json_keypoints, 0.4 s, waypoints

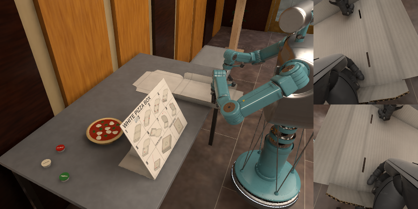R 409 -137 15, -23 -40 -89, 42 78 -46, 27, tips 16 17 107, 16 75 108, 6 43 74. L 411 135 15, -22 41 -89, -42 78 46, 28, tips 16 -17 107, 16 -75 108, 6 -44 75. Base. Camera 206 1326 885, 37 -72 -59, -89 -45 -2
{"right": {"points": [436.2, -88.8, 121.2, 398.9, -155.5, 25.8, 419.0, -118.7, 3.9], "thumb": [15.9, 16.7, 107.4], "index": [16.2, 74.7, 108.0], "middle": [6.0, 43.3, 74.2]}, "left": {"points": [437.3, 86.7, 121.4, 400.9, 154.0, 25.9, 421.1, 116.7, 3.9], "thumb": [16.0, -16.8, 107.3], "index": [16.1, -75.4, 108.0], "middle": [6.2, -43.6, 74.5]}, "base": [0.0, 0.0, 0.000]}

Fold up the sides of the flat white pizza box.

{"right": {"points": [447.1, -51.2, 120.1, 397.7, -112.3, 26.3, 423.8, -79.6, 3.4], "thumb": [17.8, 18.7, 104.4], "index": [15.2, 80.6, 109.1], "middle": [6.0, 43.2, 74.9]}, "left": {"points": [447.7, 48.7, 120.4, 398.6, 110.0, 26.5, 425.2, 76.6, 3.3], "thumb": [17.0, -17.1, 106.1], "index": [15.1, -81.0, 109.0], "middle": [6.2, -43.8, 74.0]}, "base": [0.3, 0.5, 0.000]}
